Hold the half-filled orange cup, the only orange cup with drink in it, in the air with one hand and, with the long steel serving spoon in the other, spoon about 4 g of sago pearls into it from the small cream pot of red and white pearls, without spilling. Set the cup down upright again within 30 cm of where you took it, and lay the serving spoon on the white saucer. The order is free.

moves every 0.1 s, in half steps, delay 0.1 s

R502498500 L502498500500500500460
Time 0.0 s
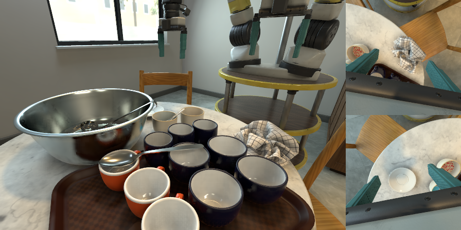C524 R499520454500600500576500435110e557405501 L576512391500600500576500435110e642401432

L493502495499502504460
L476508484497504508460
L457516474496506512500
L441520463495508518460
L428524453493510521460
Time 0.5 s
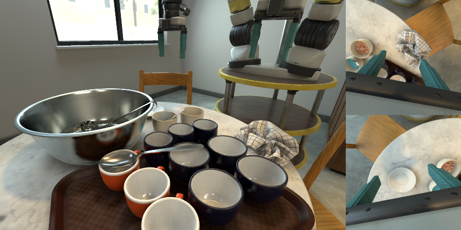C524 R499520454500600500576500435110e557405501 L569515386493600498573504432070e639403429

L421526448493510523460
L418528450492510525467
L417528447490510527500
L417526447490512525500
L417526447492512525500
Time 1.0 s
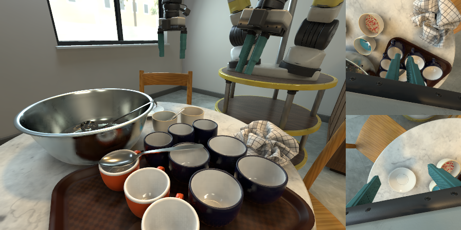C524 R499520454500600500576500435110e557405501 L547523371472596493564513425016e630409419

L417528447492510527500
L417526445492510527500
L417526447492512525500
L417526447490512525500
L417526447492510527500
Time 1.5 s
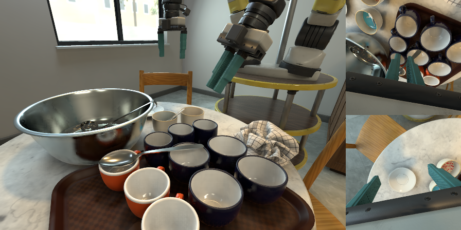C524 R499520454500600500576500435110e557405501 L524531356451586491552521417016e622423403

L417526447492510527500
L417528445492512525500
L415526447492512525500
L417526447490512525500
L418526450490510525500
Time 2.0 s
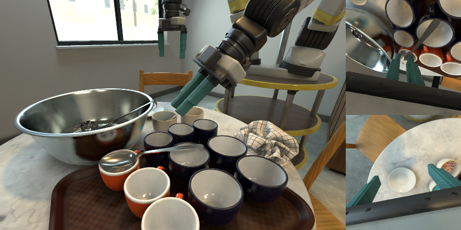C524 R499520453500600500576500435110e557405501 L500539341432572491537524410016e617446385

L430530455493508523500
L445532464495508520500
L463530474496506514500
L480528485497502510500
L491516495
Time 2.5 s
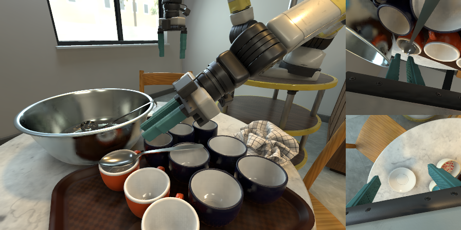C524 R499520453500600500576500435110e557405501 L485548331421560493527525407016e612474376

L498506500
hold
hold
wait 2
L504496503
L503494505
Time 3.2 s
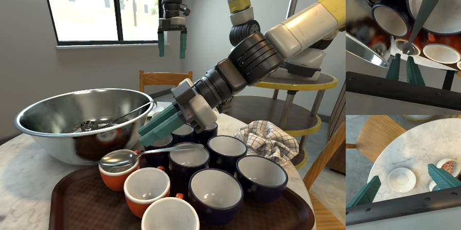C524 R499520454500600500576500435110e557405501 L484549330420559493526525407016e611478375

hold
hold
L502500500
L502514500
L502528500
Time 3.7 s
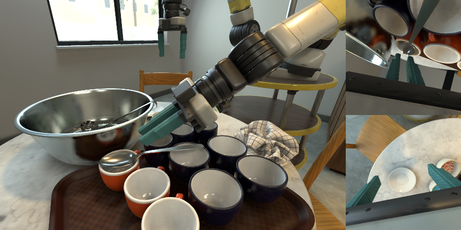C524 R499520454500600500576500435110e557405501 L484549330420559493526525407016e612478375

L500536502
L500536502500502500500
L498528502
L497518504
hold
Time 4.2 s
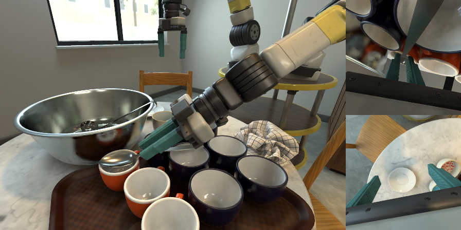C524 R499520453500600500576500435110e557405501 L483559330420559494526525407016e610485375

hold
L502498502500500500484
hold
hold
hold
L502496500
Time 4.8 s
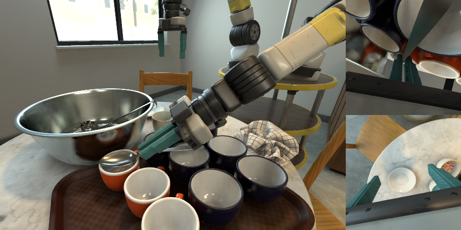C524 R499520454500600500576500435110e557405501 L483559331420559494526525407007e610486375

L504486501
L504474501
L506456499
L506444499
L504442499
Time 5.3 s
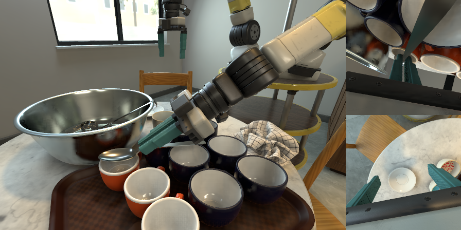C524 R499520453500600500576500435110e557405501 L483554330420559494526525407007e610482375

L502450500
L502468500
hold
hold
hold
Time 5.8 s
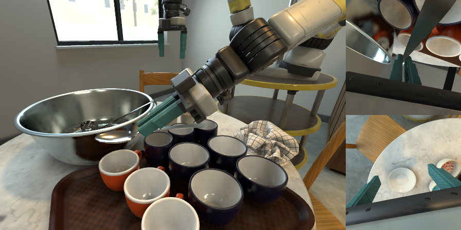C524 R499520453500600500576500435110e557405501 L484544330420559494526525407007e611475376

hold
R500498484498498502460 L510484512500502498500
R496498461495494503460 L521468523501504492500
R493498438493490505460 L533456535500508486500
R489498420491488507500 L541456548500510484500
R489500409489488508500 L552464560501512482500
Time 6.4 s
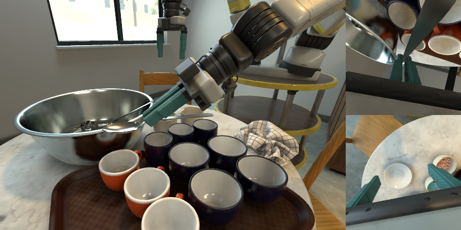C524 R497520445498600497578500438110e556406499 L487539334423564496524524406007e613466377

R488500403489486508460 L561476569501512478500
R486498399487484508460 L566486576501512478500
R486498401487486508460 L567494579501514478500
R488498401489486508460 L569500581501514478500
R486498401489486508466 L567500580501514478500
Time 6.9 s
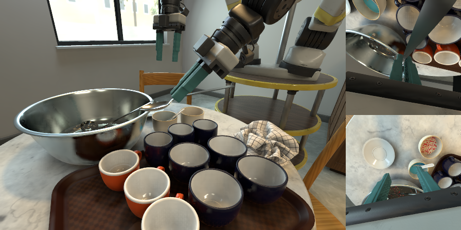C524 R494520419493599486586499449049e550411488 L503533353436577504517520404007e620445384

R486498401487486508500 L569500581501514478500
R486498401487486508500 L569500581501514478500
R488498401486486510500 L569498581501512478500
R486500403486486510500 L567500580501512478500
R488502403489484508500 L567502580501514478500
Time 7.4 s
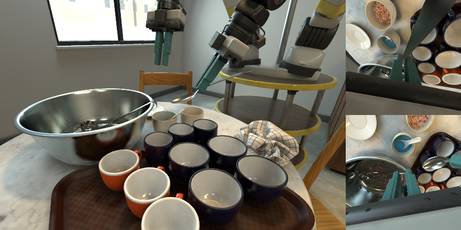C524 R490520391488596474592501461015e545420476 L521533375453588511510518402007e625429394

R486506403489484508500 L565506578503514478500
R487518407487486508500 L560514573503512478500
R489530411487486508500 L555522565501510480500
R488544417486486510500 L541524550500510486500
R489554422486486510500 L529520535501508490500
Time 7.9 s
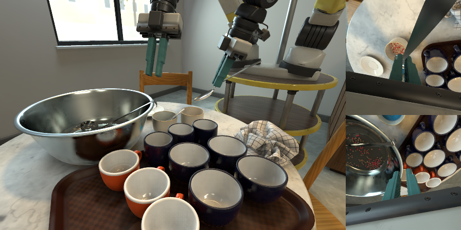C524 R487524364486592462597504475015e539433462 L538536395473595517502518402007e626421403

R489558422489486508500 L517512519
R489560422489486508500 L507504507500500498500
R489560426487486508500
R490560430487488508500
R491558440491490507500
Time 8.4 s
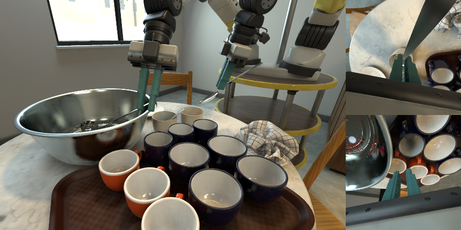C524 R484540342486586451599509487015e534453449 L542540400478596518500519402007e625420404

R493552452493492505500
R494540469495496503500
R496528483
R499512494
hold
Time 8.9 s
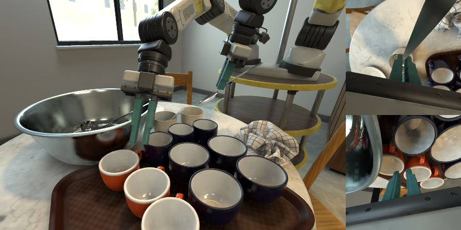C524 R482553330486583446599512493015e533472441 L541540400478596518500519402007e625420405

hold
R501498504
hold
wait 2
R503496505
hold
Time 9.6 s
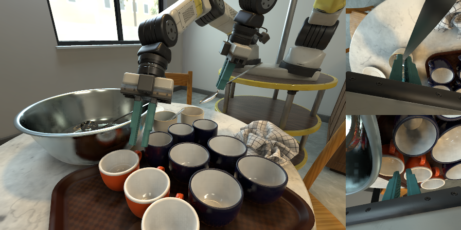C524 R481554329486583446599512492015e533473441 L541540400478596518500519402007e625420404

hold
hold
R500510498
R499522494500498502500
R497530492
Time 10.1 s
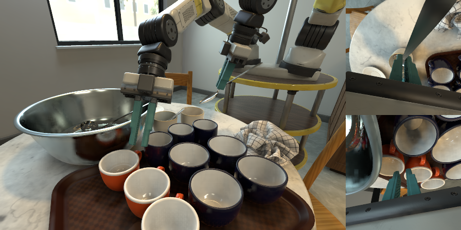C524 R481554329486583446599512492015e533473441 L541540400478596518500519402007e625420404

R497528490
R497526490498500500500
R499524492
R499520496
R501516496
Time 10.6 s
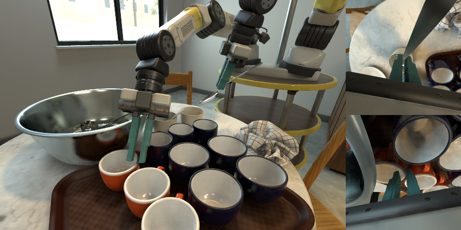C524 R480563326486582445599512493015e534485437 L541540400478596518500519402007e625420404

hold
hold
hold
R503498505500500500485
hold
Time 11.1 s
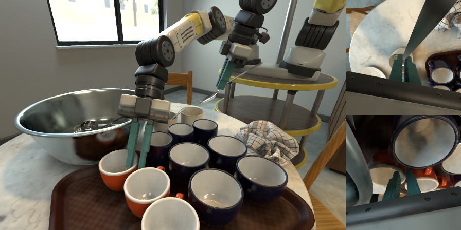C524 R480565325486582445599512493015e535489436 L541540400478596518500519402007e625420404

hold
hold
hold
hold
hold
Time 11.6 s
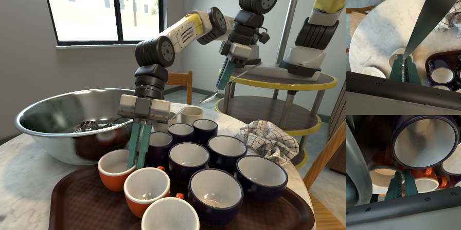C524 R480565325486582445599512493008e535489436 L541540400478596518500519402007e625420404

R503490505500498500500
R503482505500496500500
R503472505500494502500
R506464503500494502500
R510460503500492502500
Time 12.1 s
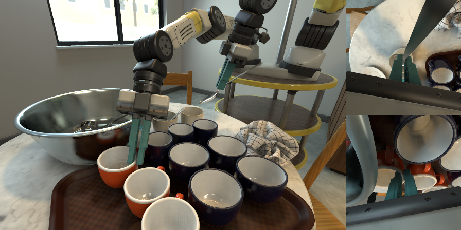C524 R480562325488583445599512497008e535488436 L541540400478596518500519402007e625420405

R512460504500490502500
R514460504500492502500
R518462501498492500500
R520460501498492500500
R522460501500494502500
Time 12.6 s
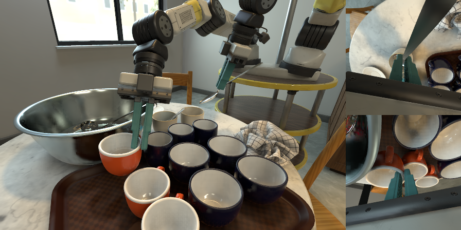C524 R483552325493582444599512505008e534481438 L541540400478596518500519402007e625420405

R524452501500494502500
R528448500500492500500
R526448502500492500500
R524454501500492502500
R516470502
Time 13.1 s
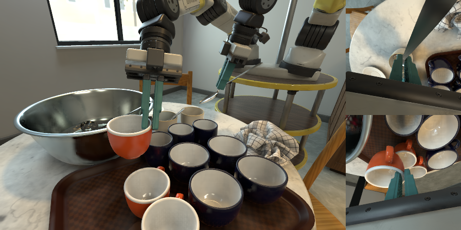C524 R489539325496582444599512511008e535472440 L541540400478596518500519402007e625420404

hold
hold
hold
R504484513500496500500 L481506505497500490500
R506470525500492500500 L460516508495502479500
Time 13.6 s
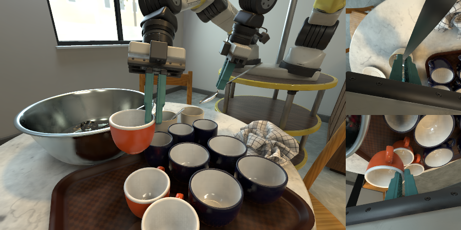C524 R491537325497583444598512513008e535469440 L541540400479596518501519402007e625420404

R505458537500488502500 L456530510494502473500
R508452546500484502500 L462540509492500471500
R510444554500482500500 L473544508494500475500
R511444564500480500500 L481542505495500481500
R514452573500478500500 L488538502496500487500
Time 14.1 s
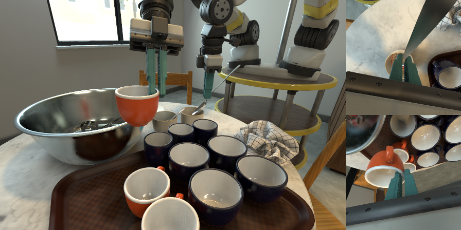C524 R492525336505582443596513526008e531456451 L531550401503599514503514401007e602432408

R515464579500478500500 L490532503499500496500
R516476583500478500500 L495528503503500510500
R516486587500476500500 L500522502504500525500
R517494591500476500500 L504518501507500533500
R517498593500478500500e476486571 L504516499507500535500
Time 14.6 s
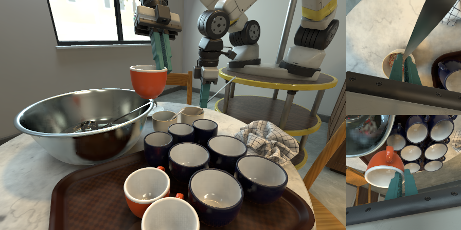C524 R495519358516582446588513546008e524443471 L529558402496599515502515401007e599437406

R517498593502478500500 L504514501507500535500
R515498593502478500500 L504508501507500535500
R515498591500478500500 L506502499507500533500
R515498593500478500500 L508496499508500531500
R513498593500478500500 L510494499508500531500
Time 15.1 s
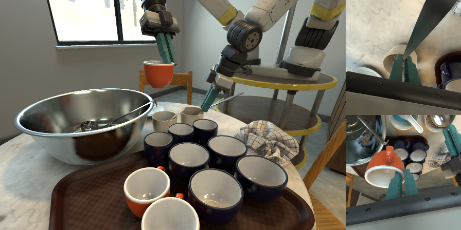C524 R499519384527583451576513563008e520437491 L529561402465591520496520402007e614436394

R513500593500478500500 L512492498509500534500
R513504589500478500500 L512490498509500536500
R514508583500478500500 L512488500509500538500
R511520576500478500500 L510488499507500535500
R508534568500478500500 L508486499507500535500
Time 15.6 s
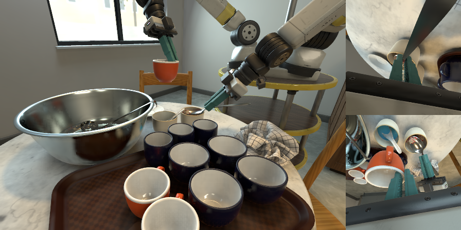C524 R502520408537583457562513578008e520434508 L532559401438574526489525404007e637447377

R506552557500478500500 L508486499508500529500
R505562549500478500500 L506486499505500523500
R504570545500478500500 L504490501502500512500
R502572541500480500500
R503566537500482500500
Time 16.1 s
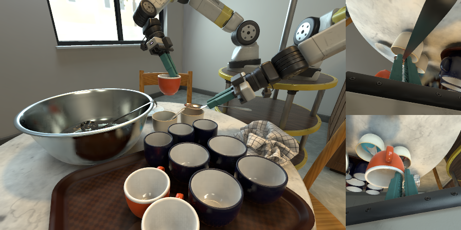C524 R503537422545583466544512589008e514442514 L533556401424559528484525405007e656465367

R502554531498484502500
R503542523500486502500
R504532517500490500500
R501514508
R499502504
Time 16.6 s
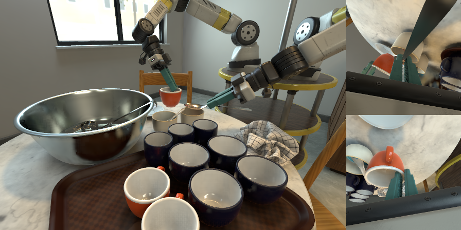C524 R503551429549582472532512594008e509451514 L533556401424559528484526405007e656465367

hold
hold
hold
hold
R502496498
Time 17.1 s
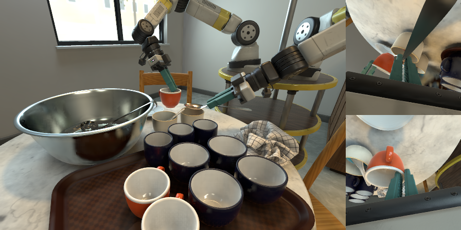C524 R503551429549583472533512594008e509452514 L533556401424559528484526405007e656465367

hold
hold
R502496500 L502498500
hold
L502500500
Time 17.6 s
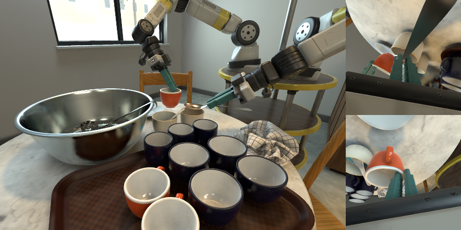C524 R503551428549583472533512594008e509452514 L533556401424559528484526405007e656465367

L502502500497500492500
L502502500497500481500
L500502502494502471500
L500502502493500467500
L500494502491500464500
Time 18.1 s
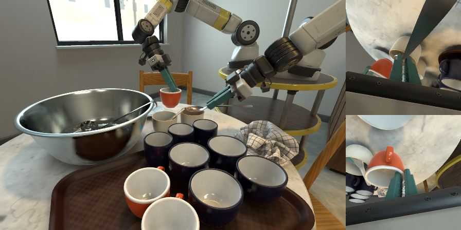C524 R503551428549583472533512594008e509452514 L533557401435571527488525404007e647454372

L500490500491500464500
L500488500493500465500
L500490502493500465500
L498492502491500464500
L496492501491500464500
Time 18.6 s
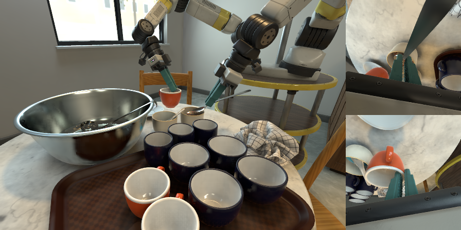C524 R503551428549583472533512594008e509452514 L532555401462590522496522403007e624434390

L496492501491500464500e431500545
L496494501493500465500e432512539
L494498501493500467500e430522536
L492502503492500469500e431530532
L492510503494500475500e440534522
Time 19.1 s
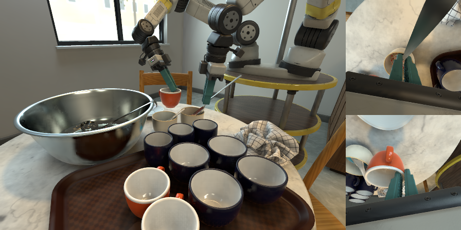C524 R503551429549583472533512594008e509452514 L530554401494599516502516401007e606433403

L491516505496500485500
L496520501501500504500
L500520502505500523500
L504518501507500533500
L504514501507500535500
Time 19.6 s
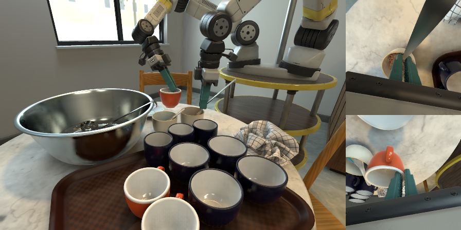C524 R503551428549582472533512594008e509452514 L528559402493599515502516401007e600437404

L504508499507500535500
L506504499507500533500
L508498499508500531500
L510494499508500531500
L510492497508500531500
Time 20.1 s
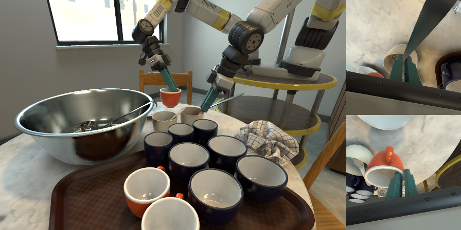C524 R503551428549582472533512594008e509452514 L529561402463590521496521402007e616437393

L512492498507500533500
L514490500507500535500
L514490500507500535500
L510488497509502536500
L508486497509502534500
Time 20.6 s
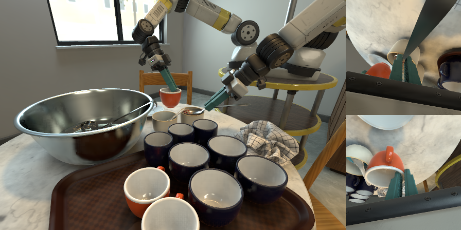C524 R503551428549582472533512594008e509452514 L532559401437573526489524404007e638448376

L508484499506500529500
L506486501505500523500
L504492501502500512500
L502496500
hold
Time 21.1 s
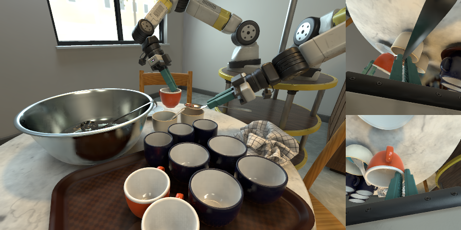C524 R503551428549583472533512594008e509452514 L533556401423558529483525405007e657467367

hold
hold
hold
hold
hold
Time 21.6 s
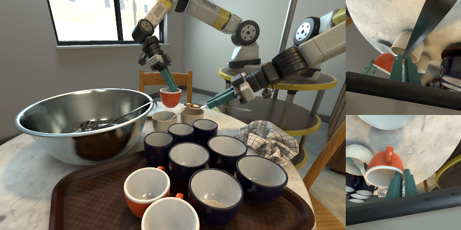C524 R503551428549583472533512594008e509452514 L533556401424558529483525405007e657467367

hold
hold
hold
L502484502
L502466502
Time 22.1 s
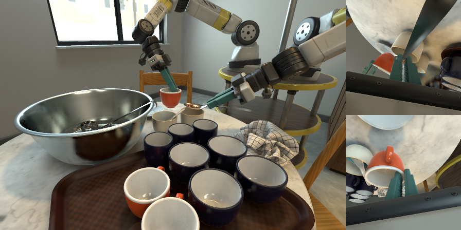C524 R503551428549583472533512594008e509452514 L533556401424558529483525405007e657467367

L499450504
L497442506500502500500
L490444511500506498500
L481452517500510498500
L470468528501514496500
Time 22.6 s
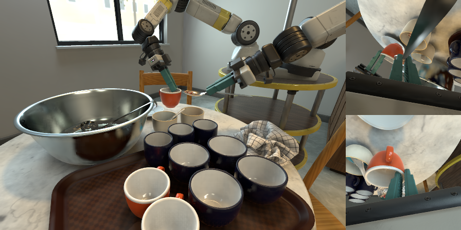C524 R503551428549583472533512594008e509452514 L531542402425559531481525405007e657457370

L463482533499516494500
L463488531497516492500
L470490528494514485500
L477488521491510478500
L484486514490506474500
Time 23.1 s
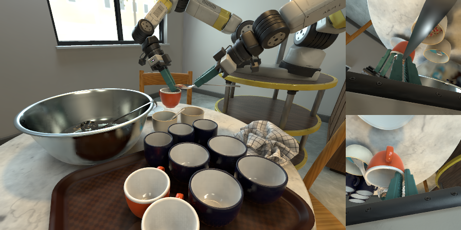C524 R503551428549583472533512594008e509452514 L522538410437567539470526408007e644452373

L489482508488502470500
L491480507487500466500
L489480506487500466500
L487482506487500468500
L487484506487500468500
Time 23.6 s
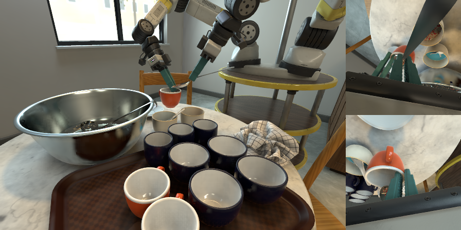C524 R503551429549583472533512594008e509452514 L518534412461586532476524406007e625435389

L485484506485500465500
L485486508485500465500
L482488510487500466500
L483488508487500468500
L483488508487500468500
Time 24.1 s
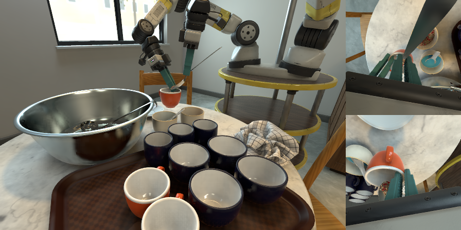C524 R503551428549583472533512594008e509452514 L512530414492598521483519403007e604434404

L483490508487500468500
L485494508488500472500
L489496506491500478500
L493496505492500483500
hold
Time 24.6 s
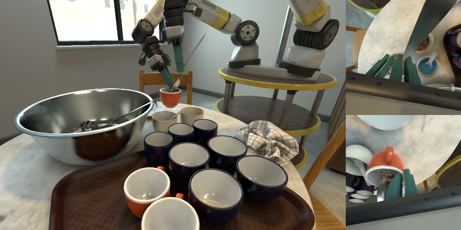C524 R503551428549583472533512594008e509452514 L507528416517598511488513402007e584445416

L502498502
hold
hold
hold
hold
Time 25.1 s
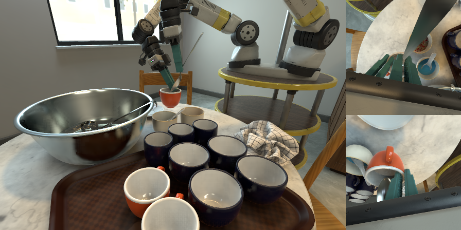C524 R503551429549583472533512594008e509452514 L507528416520598509488512401007e581448419

L504498501
L508492497503500507500
L513484496506500513500
L521478493507500521500
L528478490508500527500
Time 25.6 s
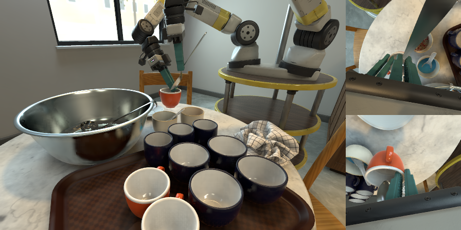C524 R503551428549582472533512594008e509452514 L508526416513598512487514402007e585444416

L539486485510496530500
L549500481512494530500
L558516476510492528500
R502494498 L567528471508488525500e595470455
R501478492498504500500 L571536470508486525500e593480457
